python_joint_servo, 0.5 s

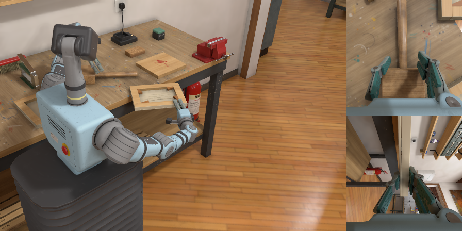R joints 48 -13 27 93 -49 -18, 605 108 10, 50 87 0, 0 0 100, 20. L joints 61 55 44 50 -104 118, 450 562 79, 37 -21 -90, -50 -87 0, 66. Torso joints 278. Camera -447 -918 1005, 57 57 -59, 73 -68 5
right.servo_j([0.834, -0.234, 0.478, 1.621, -0.857, -0.321])
right.gripper.move(0.020)
left.servo_j([1.073, 0.967, 0.770, 0.874, -1.820, 2.055])
left.gripper.move(0.066)
torso.move(0.278)

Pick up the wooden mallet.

right.servo_j([0.832, -0.234, 0.482, 1.622, -0.858, -0.321])
right.gripper.move(0.001)
left.servo_j([1.099, 0.889, 0.607, 0.782, -1.686, 2.000])
